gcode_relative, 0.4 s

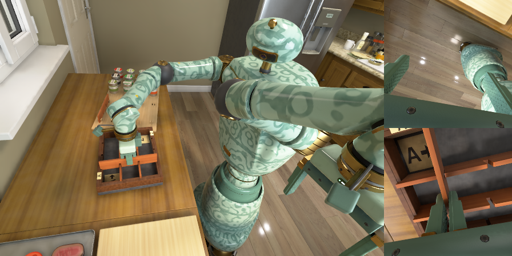R 590 -4 74, -2 -1 -100, -13 -99 1, 5. L 348 452 338, 0 0 -100, 0 -100 0, 110. Base. Camera 651 509 649, -39 -68 -63, -91 40 13

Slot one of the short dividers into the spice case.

T1 G91 G1 X-1.1 Y0.6 Z-21.6 A-0.1 B-0.5 C0.0 S0.5
